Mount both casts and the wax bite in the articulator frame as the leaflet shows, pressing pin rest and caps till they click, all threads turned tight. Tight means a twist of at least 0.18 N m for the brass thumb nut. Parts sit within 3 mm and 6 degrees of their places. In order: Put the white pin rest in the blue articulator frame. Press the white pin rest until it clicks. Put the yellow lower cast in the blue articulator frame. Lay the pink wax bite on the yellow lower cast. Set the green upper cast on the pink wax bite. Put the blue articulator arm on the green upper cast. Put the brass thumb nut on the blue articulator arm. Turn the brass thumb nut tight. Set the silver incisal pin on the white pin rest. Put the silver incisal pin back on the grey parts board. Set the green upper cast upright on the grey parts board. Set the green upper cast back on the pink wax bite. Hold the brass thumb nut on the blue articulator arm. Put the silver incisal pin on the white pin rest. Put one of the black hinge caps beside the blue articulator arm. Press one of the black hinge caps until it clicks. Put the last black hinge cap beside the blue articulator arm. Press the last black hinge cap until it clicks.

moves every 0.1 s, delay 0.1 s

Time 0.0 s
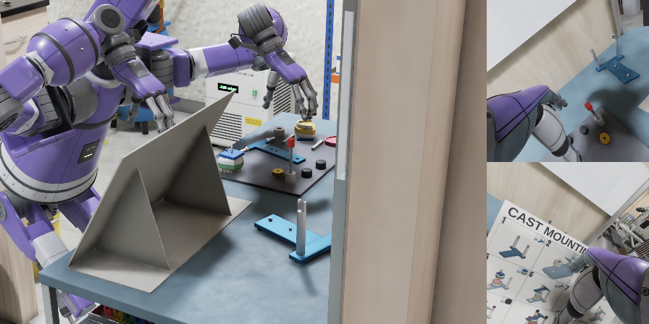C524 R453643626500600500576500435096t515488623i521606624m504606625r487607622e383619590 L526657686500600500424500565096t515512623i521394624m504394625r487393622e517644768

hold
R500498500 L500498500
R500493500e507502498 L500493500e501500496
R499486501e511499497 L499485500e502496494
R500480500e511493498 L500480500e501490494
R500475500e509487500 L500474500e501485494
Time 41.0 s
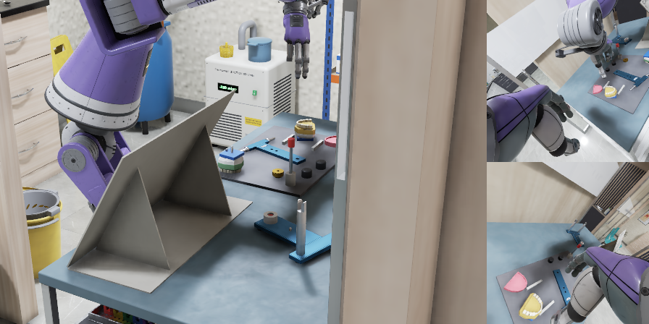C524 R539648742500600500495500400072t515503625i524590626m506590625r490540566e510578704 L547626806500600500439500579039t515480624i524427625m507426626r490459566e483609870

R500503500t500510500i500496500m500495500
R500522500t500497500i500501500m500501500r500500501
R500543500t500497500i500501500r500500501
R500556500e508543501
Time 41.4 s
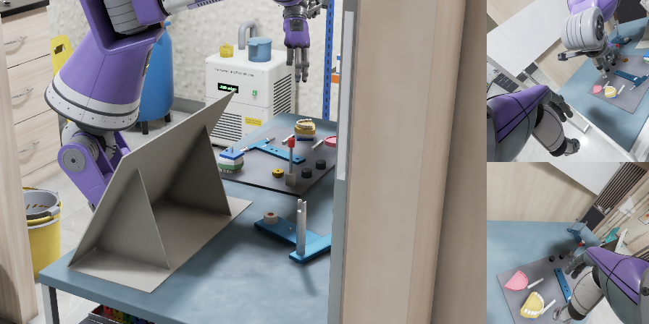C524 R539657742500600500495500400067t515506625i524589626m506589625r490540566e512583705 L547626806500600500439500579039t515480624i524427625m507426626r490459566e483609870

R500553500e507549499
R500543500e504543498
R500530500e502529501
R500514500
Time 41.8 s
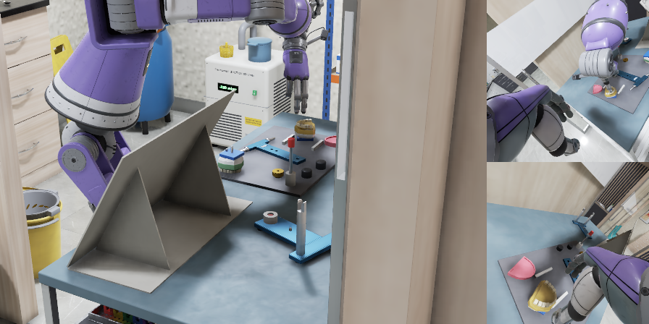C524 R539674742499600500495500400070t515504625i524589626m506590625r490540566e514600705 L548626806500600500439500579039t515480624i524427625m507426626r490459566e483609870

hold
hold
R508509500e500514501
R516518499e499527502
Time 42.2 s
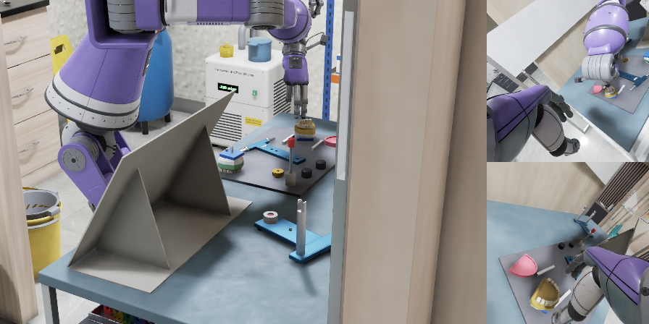C524 R540676742500600500496500400070t515504625i524589626m506590625r490540566e513602705 L547626806500600500439500579039t515480624i524427625m507426626r490459566e483609870

R517526499e497536503
R513526499e495533503
R507524500e495529503
R503519500e495523501
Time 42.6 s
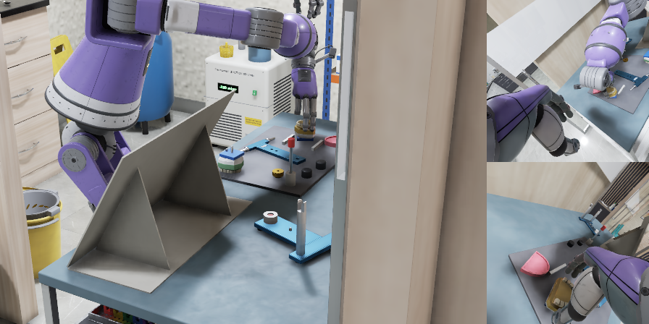C524 R546687741499600500495500400070t515504625i524589626m506590625r490540566e512616706 L548626806500600500439500579039t515480624i524427625m507426626r490459566e483609870

R500511500e497514500
hold
R500500500
hold
Rt500501500i500498500m500497500
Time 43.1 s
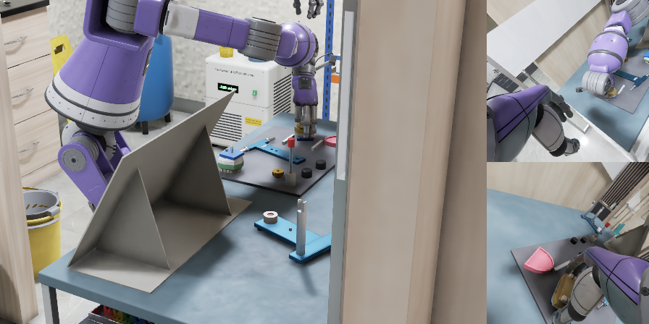C524 R546689741500600500495500400070t515504625i524589626m506590625r490540566e511619706 L547626806500600500439500579039t515480624i524427625m507426626r490459566e483609870

Rt500504500i500496500m500495500
hold
Ri500496500m500495500
Rt500503500i500496500m500495500
Rt500503500i500496500m500495500
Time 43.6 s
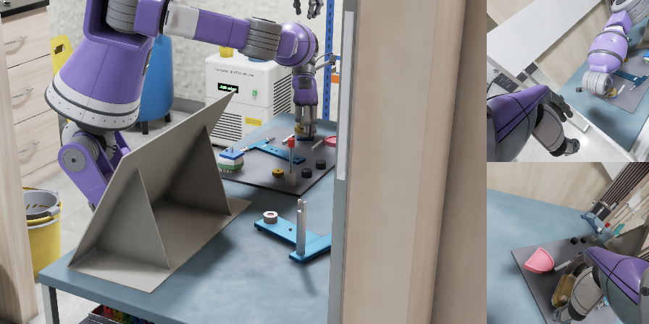C524 R546689741500600500495500400061t515508625i524585626m506584625r490540566e511619706 L547626806500600500439500579039t515480624i524427625m507426626r490459566e483609870

Rt500503500i500496500m501495500
Rt500504500i500495500m501495500
Rt500499500i500495500m501500500
Rt500500499i500500499m500499500
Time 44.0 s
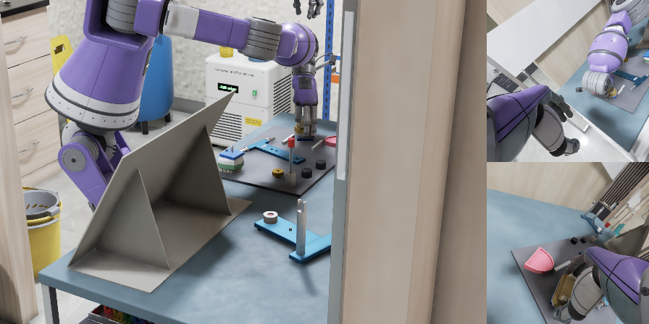C524 R546689741500600500495500400056t515510625i524581626m506580626r490540566e511619706 L547626806500600500439500579039t515480624i524427625m507426626r490459566e483609870

R500500500t500506499i500498499m499497499r500500499
Rt501513499i500496499m499494498r500500497
R500498500t501516499i499494500m500493498
R500487500i499494500r500500497e501497496
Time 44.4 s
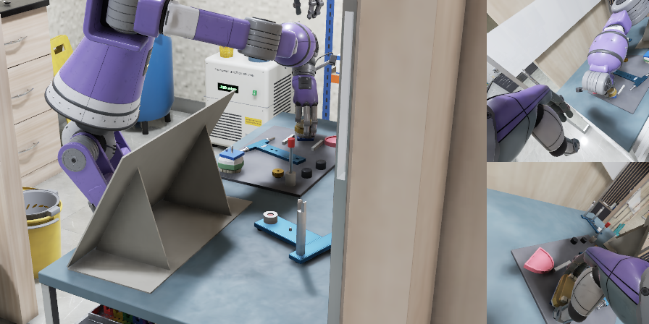C524 R546690741500600500495500400054t515511624i524580625m506579625r490540565e511619706 L548626806500600500439500579039t515480624i524427625m507426626r490459566e483609870

R500473500t500515499i499492500m500491499r500500497e503485494
R500458500r500500497e506466495
R500448499r500500497e506450496
R499446492500501500500r500500497e504443492
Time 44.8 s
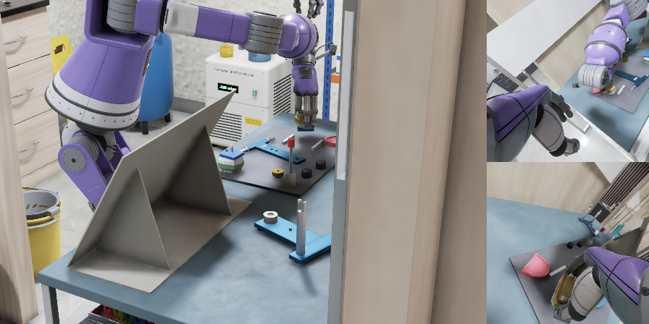C524 R546677741500600500496500400053t515511624i524579626m506579626r490540561e513607704 L548626806500600500439500579039t515480624i524427625m507426626r490459566e483609870

R499448483500503500500e500440487
R497458468500505501500m500492498r500501497e495445476
R496469456500507501500e491454468
R494483448500509501500e489468462
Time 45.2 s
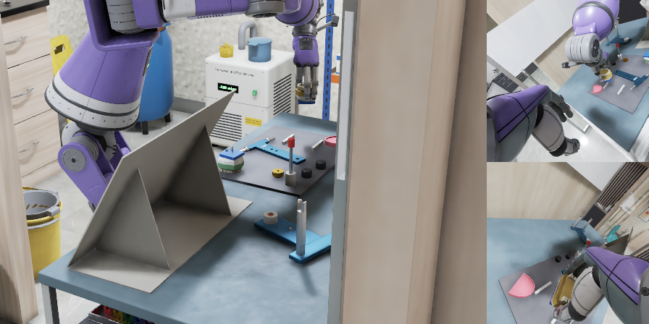C524 R545658732501600500491500400053t515511624i524579626m506578626r490541558e511586695 L547626807500600500439500579039t515480624i524427625m507426626r490459566e483609870

R494492444500510501500r500501499e487476460
R494497443500509501500e486481462
R495498443499509500500e484486461
R494499444499509501500r500502499e484493462
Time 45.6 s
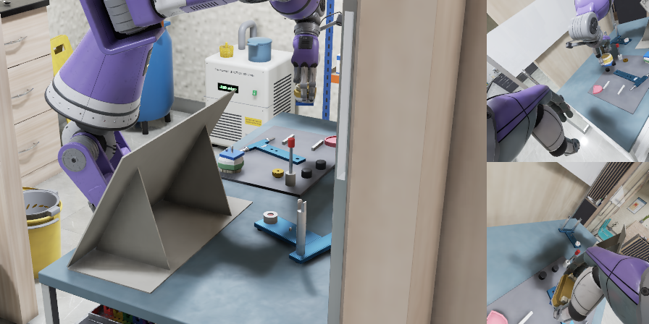C524 R542655710500600501479501402053t515511624i524579626m506578626r490542556e505578679 L548626806500600500439500579039t515480624i524427625m507426626r490459566e483609870

R494499443500510501500
R494500442500509500500
R494500443500509500500
R494500445499509500500
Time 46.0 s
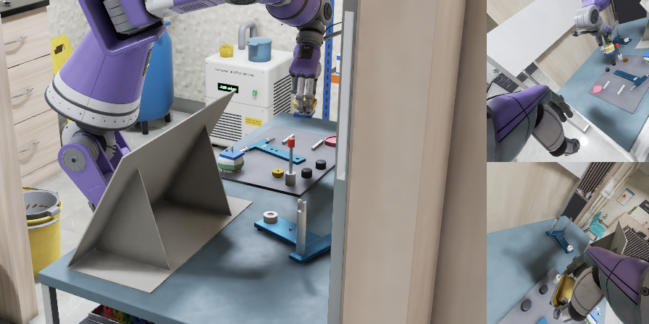C524 R539655687500600501466501406053t515511624i524579626m506578626r490544555e497578663 L548626806500600500439500579039t515480624i524427625m507426626r490459566e483609870

R494499444499509500500
R494499443499509500500
R494499443500509500500
R494500443500510500500
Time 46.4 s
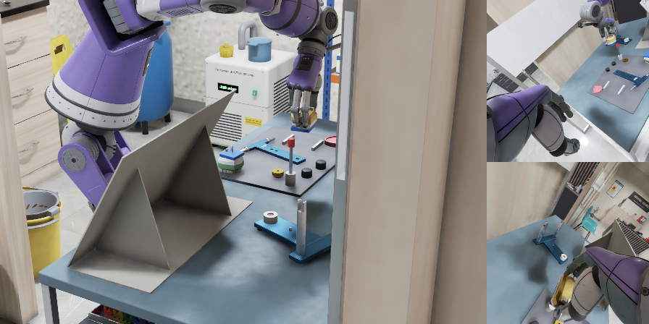C524 R536655664500600500454500411053t515511624i524579626m506578626r490544555e487580650 L548626806500600500439500579039t515480624i524427625m507426626r490459566e483609870

R494500444500509500500
R494500445499509500500e483504484
R494500444499509500500
R495499445499509500500e485511487
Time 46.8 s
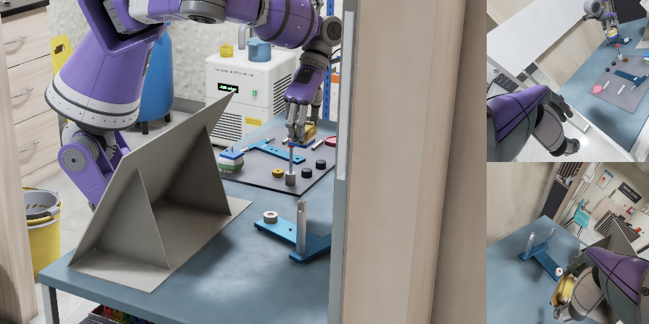C524 R533655641500600501443500418053t515511624i524579626m506578626r490544555e479582643 L547626806500600500439500579039t515480624i524427625m507426626r490459566e483609870

R494501443500509500500
R494507444500509500500
R495513447499508500500e498518495
R495526454499507500500
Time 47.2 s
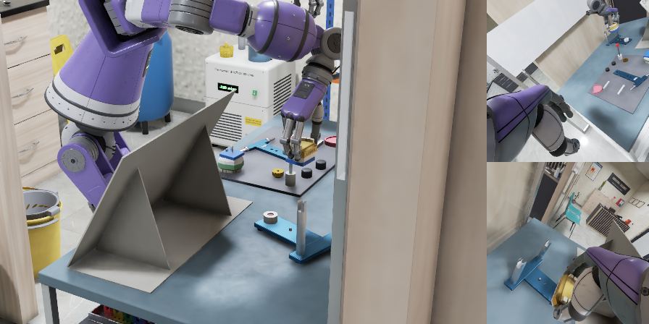C524 R531656621500600501434501425053t515511624i524579626m506578626r490544555e476587640 L547626806500600500439500579039t515480624i524427625m507426626r490459566e484609870

R496537463499506500500
R498547474499504500500e509533504
R500548485499502499500e511532506
R500540494
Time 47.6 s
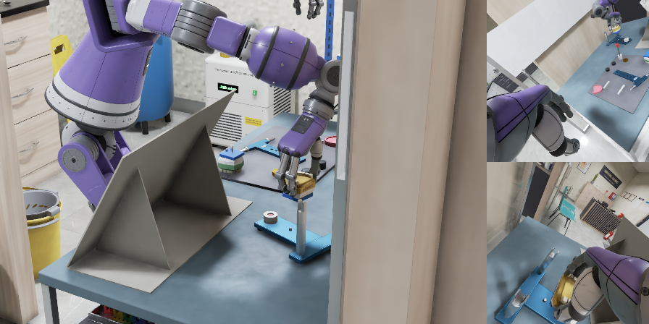C524 R528670605499600501428500431053t515511624i524579626m506578626r490544555e478597640 L548626806500600500439500579039t515480624i524427625m507426626r490459566e483609870

R500528499
R501515501
R501505501500500500500
R501500501
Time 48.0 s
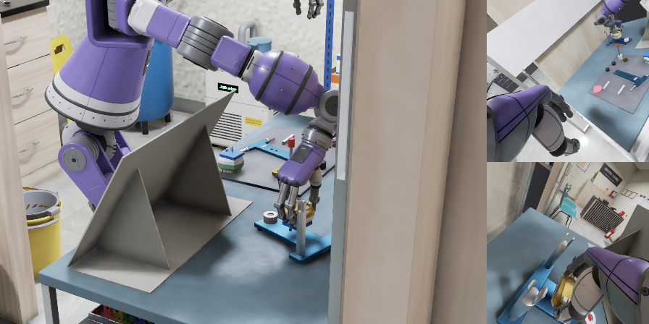C524 R528683603500600500427500431053t515511624i524579626m506578626r490544555e481605642 L548626806500600500439500579039t515480624i524427625m507426626r490459566e483609870

hold
R499500500
R498502501500501500500
R496505502500502500500
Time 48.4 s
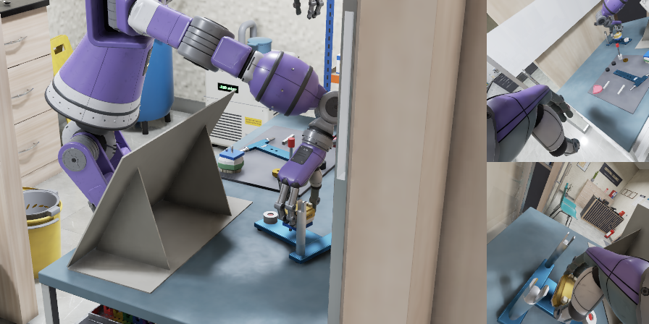C524 R528683603500600500427500432053t515511624i524579626m506578626r490544555e481605642 L548626806500600500439500579039t515480624i524427625m507426626r490459566e483609870

R496507502500502501500
R497508501
R500508501
R500508500
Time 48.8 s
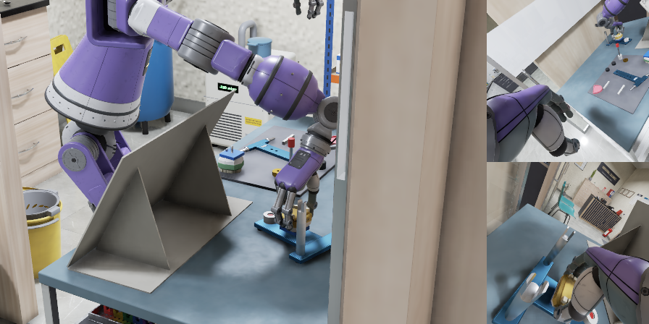C524 R527686604499600500426499433053t515511624i524579626m506578626r490544555e482607643 L548626806500600500439500579039t515480624i524427625m507426626r490459566e483609870

R500505500
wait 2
Rt501512499i499494499m500494498
Rt500504500i500498500m500498500
Rt500499500i500501500m500501500
Rt500499500i500501500m500501500
Rt500498500i500502500m500502500
Rt500498500i500502500m500502500
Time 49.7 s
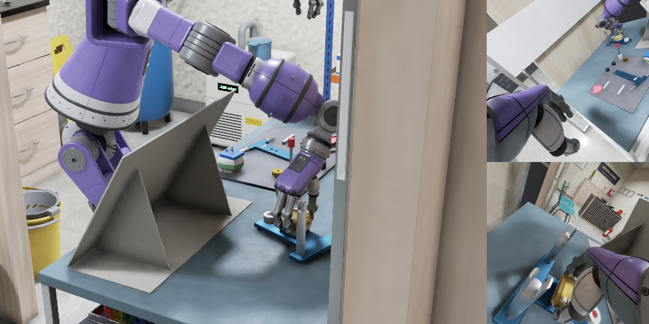C524 R527687604499600500426499433058t515508624i524581626m506581626r490544555e482608643 L547626806500600500439500579039t515480624i524427625m507426626r490459566e483609870

Rt500495500i500506500m500507500r500499502
Rt500493500i500509500m500510500r500498506
Rt500496500r500497506
Rr500498507
R500498500r500499505
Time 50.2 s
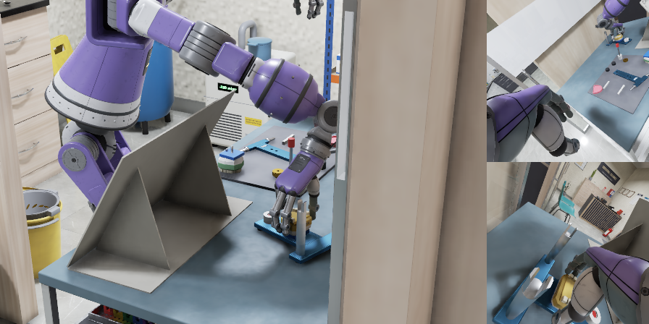C524 R527687604499600500426499433072t515503624i524590626m506590626r490541562e482608643 L547626806500600500439500579039t515480624i524427625m507426626r490459566e483609870

R500489500
R500477501r500500502
R502467509500498500500
R504465519500496500500e492475493
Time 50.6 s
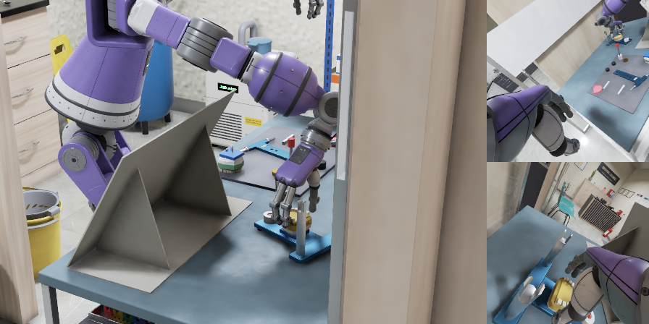C524 R527680605499600500426499433072t515503624i524590626m506591626r490540566e479603641 L548626806500600500439500579039t515480624i524427625m507426626r490459566e483609870

R508476534500493500500e497479497
R510491546500492500500e502490501
R512499552501491500500e508496505
R513500553501490500500
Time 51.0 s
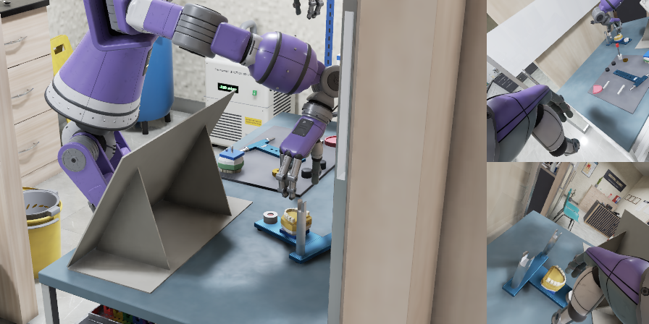C524 R531673622499600500434500425072t515503624i524590626m506591626r490540566e479597641 L547626806500600500439500579039t515480624i524427625m507426626r490459566e483609870

R513500554501489500500
R512501554500490500500
R512501553500490500500e519497516
R512501555500490501500
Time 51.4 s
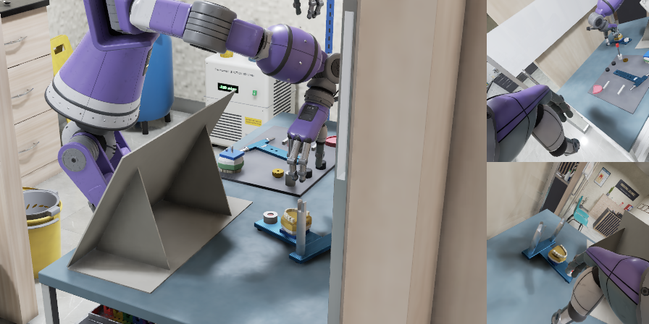C524 R537674644500600500446499416072t515503624i524590626m506591626r490540566e486596645 L547626806500600500439500579039t515480624i524427625m507426626r490459566e483609870

R513499554501490500500
R512500553501490500500
R513500554501489500500e523500526
R512501554500489500500e523499529
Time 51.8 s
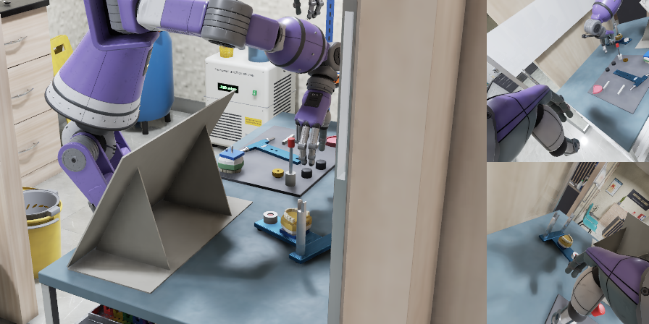C524 R542673663499600500457500410072t515503624i524590626m506591626r490540566e492596651 L547626806500600500439500579039t515480624i524427625m507426626r490459566e483609870

R513499553500490500500e522498531
R512500554501490500500
R512500553501490500500
R512500554500490500500
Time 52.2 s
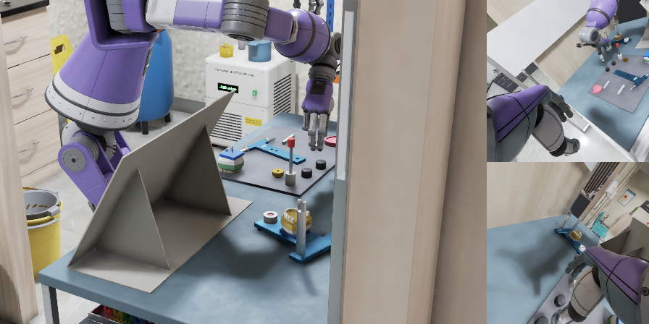C524 R548673687499600500472500404072t515503624i524590626m506591626r490540566e504597667 L547626806500600500439500579039t515480624i524427625m507426626r490459566e483609870

R512500553500490500500
R513500554500490499500e516502541
R513500553500490499500e513501542
R512500553500489500500e511503544
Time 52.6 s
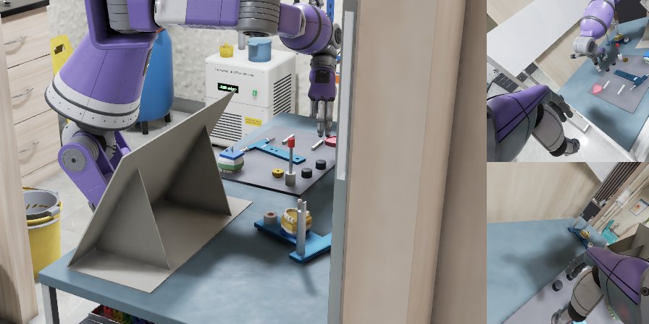C524 R553673706500600499484499401072t515503624i524590626m506591626r490540566e509598679 L548626806500600500439500579039t515480624i524427625m507426626r490459566e483609870

R512500553501490500500e508505543
R511502549501491500500e505506542
R509506537500493499500
R505509522500495499500
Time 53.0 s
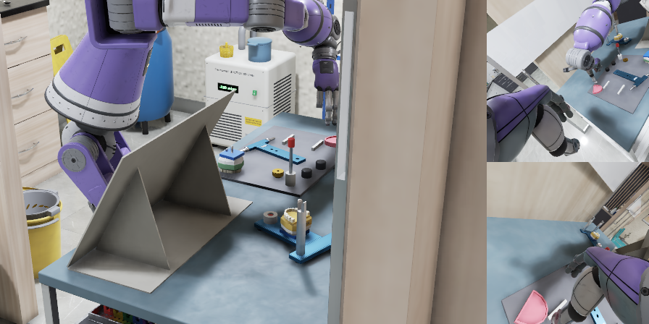C524 R558674728500600500499500400072t515503624i524590626m506591626r490540566e513601701 L548626807500600500439500579039t515480624i524427625m507426626r490459566e483609870

R502510510
hold
hold
hold
R505510500
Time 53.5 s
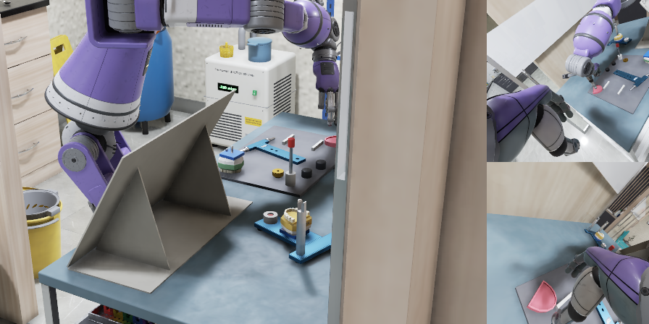C524 R559677731500600500501500400072t515503624i524590626m506591626r490540566e513602703 L547626806500600500439500579039t515480624i524427625m507426626r490459566e483609870

R511521501
R515530501e497532515
R516532502e494537517
R511532500e493535516
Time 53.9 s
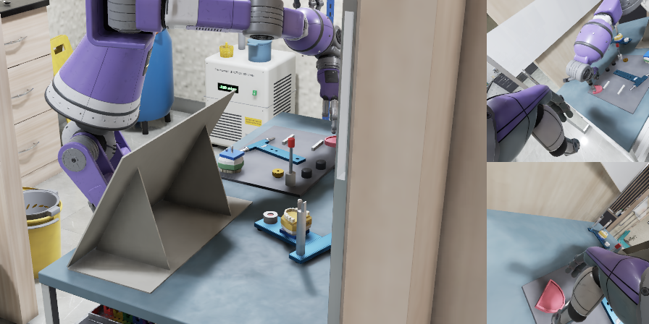C524 R564685731499600500501500400072t515503624i524590626m506591626r490540566e512614709 L548626807500600500439500579039t515480624i524427625m507426626r490459566e483609870

R507525500e493525513
R503515500
hold
hold
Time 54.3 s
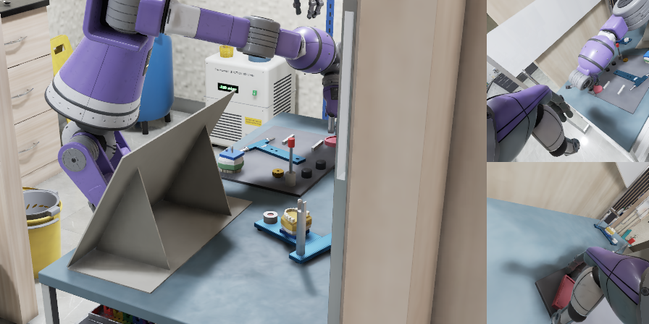C524 R566694731500600500501500400073t515503624i524590626m506591625r490540566e510620713 L547626806500600500439500579039t515480624i524427625m507426626r490459566e483609870

Rm501499500
Rt500503500i500498500m501497500
Rt500505500i500496500m500495500
hold
Rt500505500i500496500m500495500
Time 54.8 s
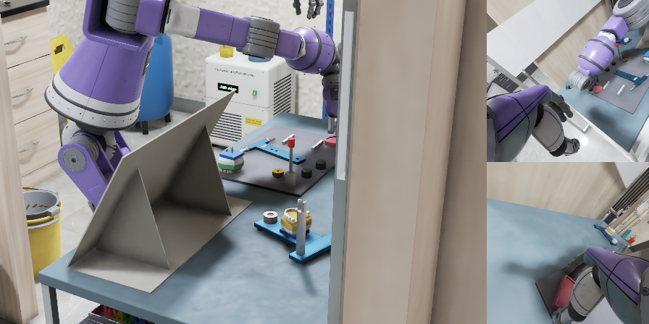C524 R566694730500600499501499400067t515507624i524587626m506590625r490540566e510620713 L547626806500600500439500579039t515480624i524427625m507426626r490459566e483609870

Rt500504500i500496500
Rt500504500i500496500m500495500
R500501501t500504500i500496500m500495500
Rt500504500i500495500
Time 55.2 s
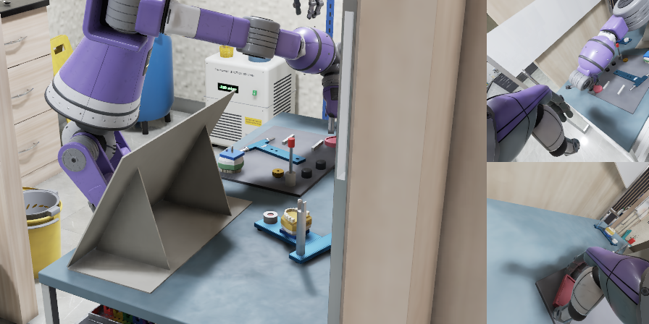C524 R566694731500600499501499400060t515510624i524583626m506588625r490540566e510620713 L547626806500600500439500579039t515480624i524427625m507426626r490459566e483609870

Rt500499500i500499500m500495500
Ri500501500m500495500
Rt500499500m500495500
hold
Rm500495500
hold
Rm500495500
Rm500495500
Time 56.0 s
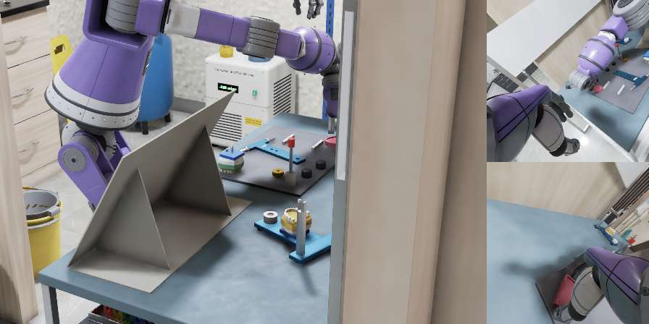C524 R566694730500600499501499400058t515509624i524584626m506581626r490540566e510620713 L547626806500600500439500579039t515480624i524427625m507426626r490459566e483609870

hold
Rm500495500
hold
Rt500501500m500499500
Rt500506500i500498500m500497500
R500502502t501510500i500496500m500495499r500500497
R500500502t501511500i500495500
R500489501t501510499m500493498r500500497
R500474499t501510499i499495500m500493499r500500497
